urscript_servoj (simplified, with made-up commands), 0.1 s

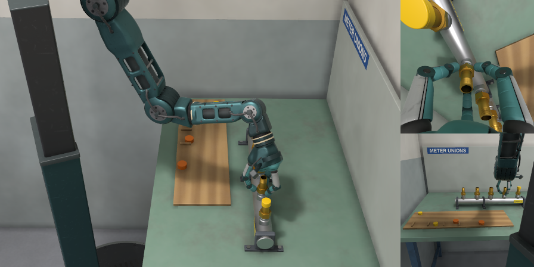R joints 36 19 84 -27 -73 -137, 421 -305 926, -1 1 -100, -21 98 1, 33, tips 0 -26 151, 21 12 152, -21 12 152. Torso joints 811. Base. Camera -158 -1288 1960, 29 75 -60, 93 -36 0
servoj([0.6265, 0.3249, 1.4687, -0.4641, -1.2768, -2.3989])
rq_move(198)
set_thumb([0.000, -0.026, 0.151])
set_index([0.021, 0.012, 0.152])
set_middle([-0.021, 0.012, 0.152])
set_torso([0.811])
set_base([0.000, 0.000, 0.0000])

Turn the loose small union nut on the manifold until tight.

servoj([0.6836, 0.2832, 1.5311, -0.2189, -1.1507, -2.8075])
rq_move(215)
set_thumb([0.000, -0.023, 0.151])
set_index([0.013, 0.008, 0.150])
set_middle([-0.015, 0.009, 0.150])
